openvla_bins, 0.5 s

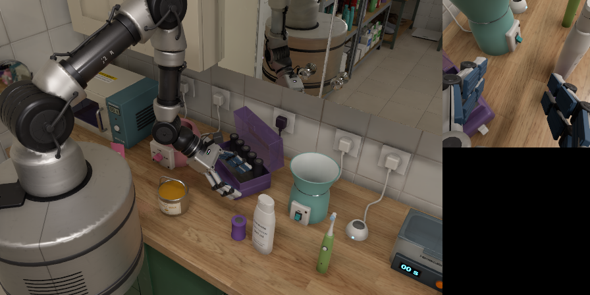R 48 95 1177, 76 58 31, -34 75 -57, 82. Camera 924, 0 -80 -60

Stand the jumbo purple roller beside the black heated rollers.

113 173 103 83 114 130 170
